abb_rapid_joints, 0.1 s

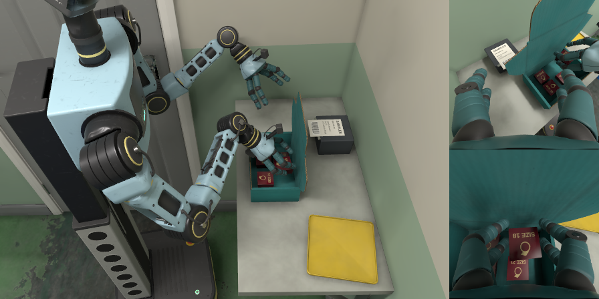R joints 21 8 -57 98 -23 -88 153, 501 -40 117, 70 -20 -68, -17 -98 11, 45, tips 19 -31 131, 19 31 131, -19 32 131, -19 -32 131. L joints 6 -1 11 118 38 -92 45, 507 170 217, 53 -56 -64, -72 -69 1, 112, tips 19 66 131, 19 -66 131, -19 -66 131, -19 66 131. Torso joints 845. Base. Camera 235 -720 1051, 7 63 -77, 98 -17 -5
T_ROB_R: MoveAbsJ [20.6,8.4,-57.3,98.1,-23.2,-87.7,152.8], vmax, fine, tool0;
T_ROB_R: g_MoveTo 45.1;
T_ROB_R: Set_thumb [18.6,-30.7,131.2];
T_ROB_R: Set_index [18.6,30.6,131.2];
T_ROB_R: Set_middle [-18.6,31.9,130.9];
T_ROB_R: Set_ring [-18.6,-32.1,131.3];
T_ROB_L: MoveAbsJ [5.9,-1.1,10.7,118.5,38.1,-91.7,45.2], vmax, fine, tool0;
T_ROB_L: g_MoveTo 111.7;
T_ROB_L: Set_thumb [18.6,66.0,131.1];
T_ROB_L: Set_index [18.6,-66.1,131.0];
T_ROB_L: Set_middle [-18.6,-66.1,131.0];
T_ROB_L: Set_ring [-18.6,66.0,131.1];
Set_torso [844.7];
Set_base [0.0,0.0,0.0];

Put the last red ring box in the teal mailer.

T_ROB_R: MoveAbsJ [20.9,6.4,-57.8,93.8,-24.5,-86.0,154.6], vmax, fine, tool0;
T_ROB_R: g_MoveTo 45.0;
T_ROB_R: Set_thumb [18.6,-30.2,131.4];
T_ROB_R: Set_index [18.6,30.8,131.3];
T_ROB_R: Set_middle [-18.6,20.9,128.9];
T_ROB_R: Set_ring [-18.6,-21.3,129.4];
T_ROB_L: Set_thumb [18.6,66.1,131.0];
T_ROB_L: Set_index [18.6,-66.2,131.0];
T_ROB_L: Set_ring [-18.6,66.2,131.0];
Set_base [0.1,0.1,0.0];
